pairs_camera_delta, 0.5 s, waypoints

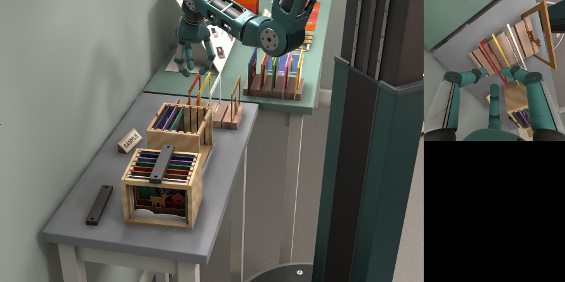R -53 -204 1767, 0 86 51, 30 48 -82, 32, tips 0 -24 152, 21 12 152, -22 12 153. Base. Camera 1673, 0 -86 -51

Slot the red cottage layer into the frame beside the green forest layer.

position x=+0 y=+22 z=+11 grip=-19 thumb thumb_x=+0 thumb_y=+9 thumb_z=+1 index index_x=-8 index_y=-5 index_z=+1 middle middle_x=+9 middle_y=-5 middle_z=+0 | base forward=+0 left=+0 turn_left=+0.0
